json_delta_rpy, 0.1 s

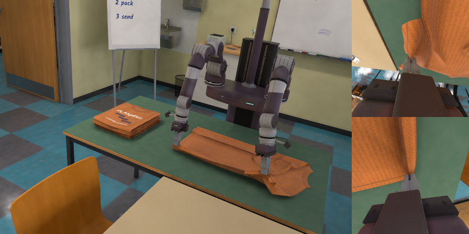R 505 -193 47, 16 0 -99, 99 0 16, 4. L 579 281 104, 24 20 -95, -93 32 -17, 4. Base. Camera 1775 386 820, -83 -39 -41, -46 88 10

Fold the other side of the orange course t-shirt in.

{"right": {"position": {"x": -5.5, "y": -0.2, "z": 3.4}, "rotation": {"roll": -0.2, "pitch": -1.7, "yaw": -0.1}, "grip": 0.07}, "left": {"position": {"x": -11.9, "y": -0.1, "z": 8.1}, "rotation": {"roll": -0.5, "pitch": -0.8, "yaw": 1.9}, "grip": 0.06}}
